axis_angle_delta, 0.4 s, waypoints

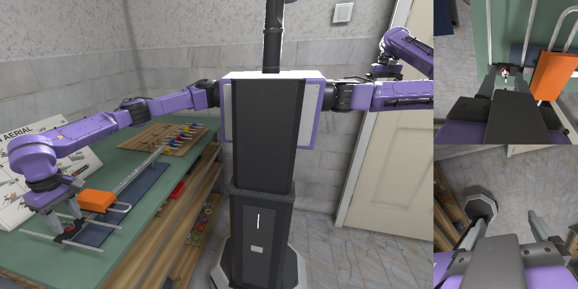R 322 -442 1066, 0 0 -100, 0 -100 0, 94. L -464 487 897, 0 0 -100, 100 -9 0, 43. Base. Camera -732 -41 1315, 85 28 -45, 28 -96 -5

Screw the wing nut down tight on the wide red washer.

right position: 0.0 0.0 0.0
left position: -0.1 0.1 0.1; rotation: 0.05 -0.06 -1.00 2.3
base: 0.1 0.0 0.0
